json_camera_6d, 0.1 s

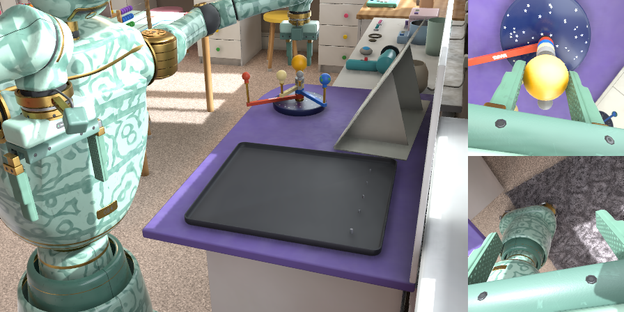R -231 48 741, 5 88 47, -60 40 -70, 110. L 202 -291 1648, 6 89 46, 95 8 -29, 47. Base. Camera 671, -5 -88 -47
{"right": {"position": [-0.231, 0.048, 0.741], "rotation": [0.801, 0.244, -0.547, -0.597, 0.401, -0.695], "gripper": 0.110}, "left": {"position": [0.202, -0.291, 1.648], "rotation": [0.295, -0.453, 0.841, 0.954, 0.084, -0.289], "gripper": 0.047}, "base": [0.000, 0.000, 0.000]}

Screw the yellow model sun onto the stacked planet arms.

{"right": {"position": [-0.231, 0.048, 0.741], "rotation": [0.801, 0.243, -0.547, -0.597, 0.401, -0.695], "gripper": 0.110}, "left": {"position": [0.201, -0.289, 1.650], "rotation": [0.296, -0.450, 0.842, 0.953, 0.084, -0.290], "gripper": 0.038}, "base": [0.000, 0.000, 0.000]}
